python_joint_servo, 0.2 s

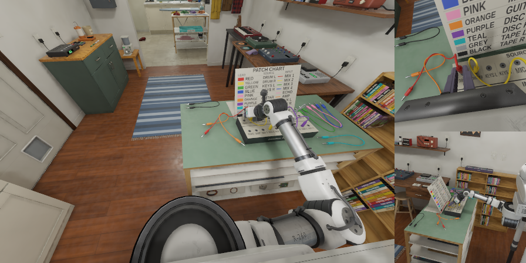R joints 92 75 -78 100 74 -61 5, 767 -355 875, 68 1 -73, 1 -100 0, 13. Torso joints 567. Base. Camera 248 -10 1357, 66 -8 -75, -12 -99 0
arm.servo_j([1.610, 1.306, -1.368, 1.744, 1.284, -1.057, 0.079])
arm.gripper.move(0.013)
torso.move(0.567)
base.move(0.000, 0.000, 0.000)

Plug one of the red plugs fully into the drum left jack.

arm.servo_j([1.606, 1.302, -1.371, 1.738, 1.279, -1.053, 0.077])
arm.gripper.move(0.000)
